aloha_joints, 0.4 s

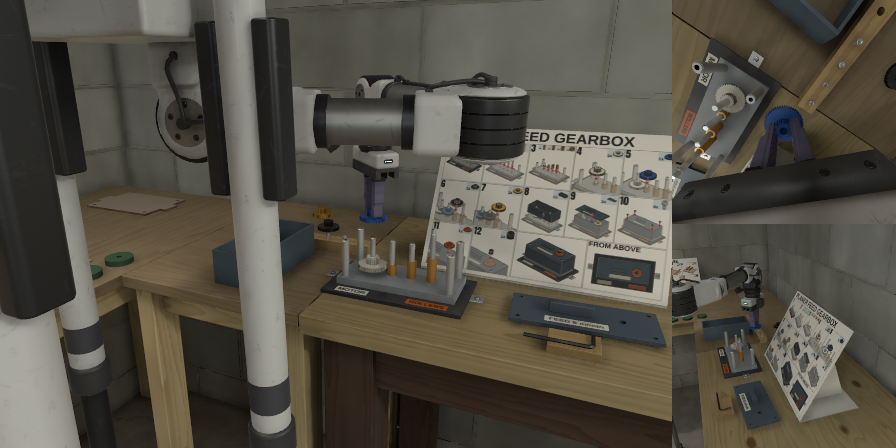R joints 81 89 -88 129 91 -91 91, 597 -103 114, 1 1 -100, 68 73 1, 19. Torso joints 644. Base. Camera -321 -452 399, 86 41 -31, 42 -91 -1
[1.418, 1.562, -1.529, 2.259, 1.593, -1.597, 1.595, 0.18, 0.644, 0.000, 0.000, 0.000]

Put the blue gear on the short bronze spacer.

[1.691, 1.557, -1.487, 2.329, 1.623, -1.638, 1.480, 0.00, 0.644, 0.000, 0.000, 0.000]
